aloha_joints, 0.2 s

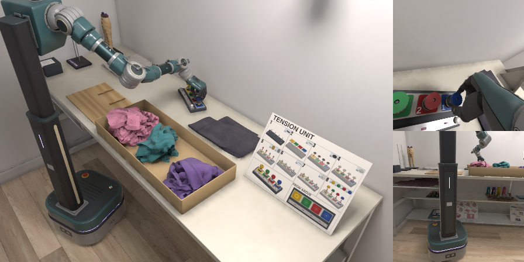R joints 9 49 -9 73 14 -68 75, 471 -574 872, -1 0 -100, 30 -95 -1, 14, tips 12 27 124, 15 66 125, 7 45 63, -10 43 56, -22 42 51. Torso joints 854. Base. Camera -908 -1329 1827, 70 39 -60, 49 -87 0
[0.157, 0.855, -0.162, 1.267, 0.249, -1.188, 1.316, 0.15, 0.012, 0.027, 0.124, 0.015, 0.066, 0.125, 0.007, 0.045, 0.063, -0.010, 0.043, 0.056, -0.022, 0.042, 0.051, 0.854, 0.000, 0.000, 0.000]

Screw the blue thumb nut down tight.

[0.148, 0.860, -0.159, 1.272, 0.258, -1.175, 1.300, 0.00, 0.023, 0.055, 0.114, 0.019, 0.042, 0.116, 0.007, 0.044, 0.063, -0.011, 0.042, 0.056, -0.022, 0.042, 0.051, 0.854, 0.000, 0.000, 0.000]
